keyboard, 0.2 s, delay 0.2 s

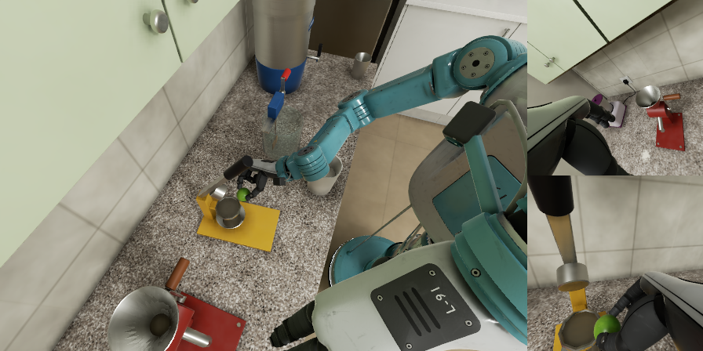R -64 643 348, -51 78 -37, -59 0 81, 16, tips 15 24 124, 15 65 125, 6 44 63. L 66 274 14, 0 100 0, 92 0 40, 96, tips 15 12 123, 21 -106 124, 4 -106 125. Camera 796, -1 85 53, 100 1 0

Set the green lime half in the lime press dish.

R> s1 x15
